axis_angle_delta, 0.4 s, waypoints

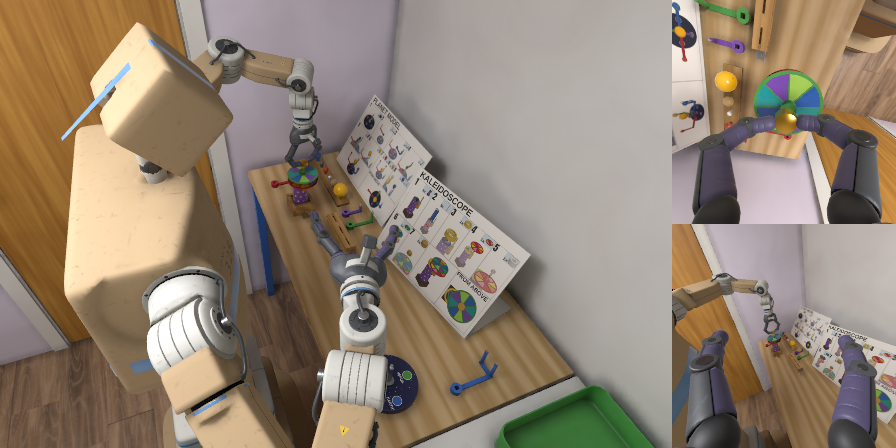R 325 -124 532, 33 94 -7, 92 -33 -20, 126, tips 0 -74 146, 0 74 147. L 406 473 222, 0 0 -100, -95 -30 0, 20, tips 0 21 130, 0 -16 130. Base. Camera 85 -648 1098, 26 67 -70, 94 -34 2

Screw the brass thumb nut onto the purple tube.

right position: 0.0 0.0 0.0
left position: -0.2 0.4 -0.3; rotation: 0.65 0.21 -0.73 0.2; gripper: 0.5; thumb: 0.0 -0.4 -0.2; index: 0.0 0.7 -0.3
base: 0.0 0.0 0.0
